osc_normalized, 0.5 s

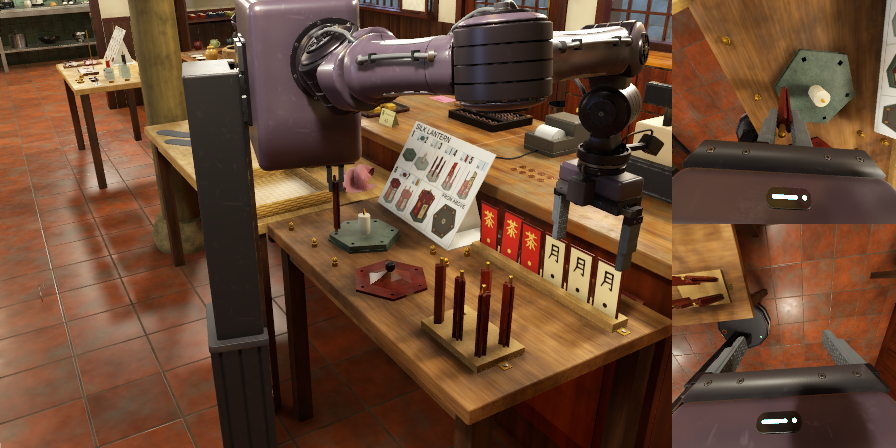R 412 -350 398, 0 0 -100, 25 -97 0, 110. L 221 579 173, 0 0 -100, 99 -14 0, 19. Base. Camera -123 -1087 826, 18 89 -41, 98 -22 -4

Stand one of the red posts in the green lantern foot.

[0.000, 0.000, 0.000, 0.000, 0.000, 0.000, -1.00, -0.001, -0.002, -0.043, 0.000, 0.000, 0.000, 0.84, 0.000, 0.000, 0.000]
